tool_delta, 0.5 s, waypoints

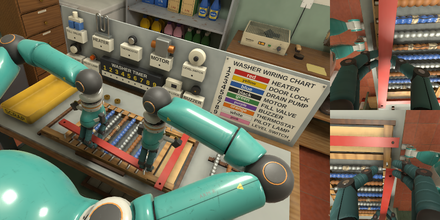R 21 592 466, 1 100 1, -34 1 -94, 28, tips 0 -23 145, 12 23 146, -12 23 146. L -168 614 553, 1 100 0, 49 -1 87, 20, tips 0 18 144, 12 -19 146, -12 -19 146. Base. Camera 710, 7 64 77, 99 -11 0

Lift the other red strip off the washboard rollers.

R639461505499500424501t500499501i500500501m500501500 L604553496500500580486t500481492i500516494m500515495
